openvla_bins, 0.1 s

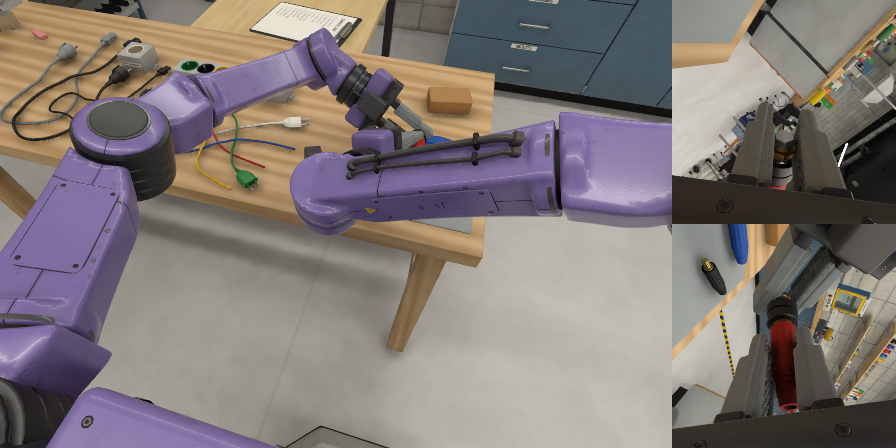R 116 -118 565, 60 -41 69, -13 -90 -42, 20. L 142 -145 623, 81 58 10, 56 -69 -46, 19. Camera 575, 0 -58 -81

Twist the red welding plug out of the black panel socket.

128 129 128 129 126 126 0 128 128 128 128 128 128 1
